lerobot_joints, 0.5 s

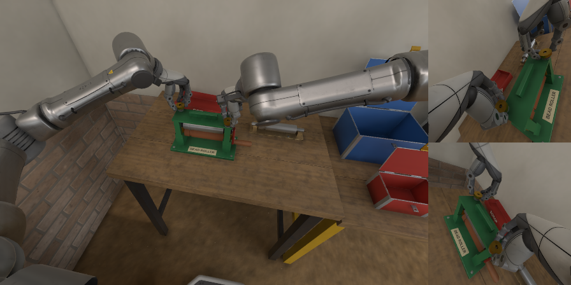R joints 93 42 -92 119 52 -62 83, 605 38 166, 0 -2 -100, 89 45 -1, 21, tips 15 31 133, 26 71 136, 6 65 134, -11 44 66. L joints 48 57 -36 115 65 -74 22, 658 221 166, 0 0 -100, -81 59 0, 24, tips 15 -28 134, 24 -69 135, 6 -69 136, -11 -64 132. Torso joints 675. Base. Head 9 47. Camera 135 12 572, 66 11 -74, 16 -99 0
{"right_j1.pos": 93.4, "right_j2.pos": 41.9, "right_j3.pos": -91.9, "right_j4.pos": 118.7, "right_j5.pos": 52.2, "right_j6.pos": -62.0, "right_j7.pos": 83.2, "right_grip.pos": 20, "right_thumb_x.pos": 15.4, "right_thumb_y.pos": 31.0, "right_thumb_z.pos": 133.4, "right_index_x.pos": 26.3, "right_index_y.pos": 71.3, "right_index_z.pos": 136.0, "right_middle_x.pos": 6.2, "right_middle_y.pos": 64.7, "right_middle_z.pos": 134.1, "right_ring_x.pos": -10.5, "right_ring_y.pos": 43.6, "right_ring_z.pos": 66.2, "left_j1.pos": 48.2, "left_j2.pos": 56.9, "left_j3.pos": -35.8, "left_j4.pos": 115.1, "left_j5.pos": 64.9, "left_j6.pos": -73.9, "left_j7.pos": 22.0, "left_grip.pos": 23, "left_thumb_x.pos": 14.9, "left_thumb_y.pos": -28.4, "left_thumb_z.pos": 133.8, "left_index_x.pos": 24.5, "left_index_y.pos": -68.8, "left_index_z.pos": 135.3, "left_middle_x.pos": 6.4, "left_middle_y.pos": -69.1, "left_middle_z.pos": 135.5, "left_ring_x.pos": -11.2, "left_ring_y.pos": -64.1, "left_ring_z.pos": 131.5, "t1.pos": 674.6, "forward.pos": 0.0, "left.pos": 0.0, "turn_left.pos": 0.0, "pan.pos": 9.4, "tilt.pos": 47.5}

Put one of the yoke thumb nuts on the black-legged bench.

{"right_j1.pos": 95.8, "right_j2.pos": 45.9, "right_j3.pos": -94.2, "right_j4.pos": 115.1, "right_j5.pos": 68.3, "right_j6.pos": -39.0, "right_j7.pos": 44.4, "right_grip.pos": 7, "right_thumb_x.pos": 15.4, "right_thumb_y.pos": 42.4, "right_thumb_z.pos": 130.9, "right_index_x.pos": 24.7, "right_index_y.pos": 59.6, "right_index_z.pos": 133.2, "right_middle_x.pos": 6.8, "right_middle_y.pos": 62.1, "right_middle_z.pos": 132.9, "right_ring_x.pos": -10.5, "right_ring_y.pos": 44.7, "right_ring_z.pos": 61.4, "left_j1.pos": 48.6, "left_j2.pos": 53.0, "left_j3.pos": -39.2, "left_j4.pos": 120.3, "left_j5.pos": 45.3, "left_j6.pos": -88.4, "left_j7.pos": 56.4, "left_grip.pos": 9, "left_thumb_x.pos": 15.0, "left_thumb_y.pos": -39.8, "left_thumb_z.pos": 131.0, "left_index_x.pos": 23.7, "left_index_y.pos": -61.5, "left_index_z.pos": 133.0, "left_middle_x.pos": 6.3, "left_middle_y.pos": -64.7, "left_middle_z.pos": 133.9, "left_ring_x.pos": -11.2, "left_ring_y.pos": -64.4, "left_ring_z.pos": 131.5, "t1.pos": 674.4, "forward.pos": 0.1, "left.pos": 0.2, "turn_left.pos": 0.1, "pan.pos": 9.4, "tilt.pos": 47.5}
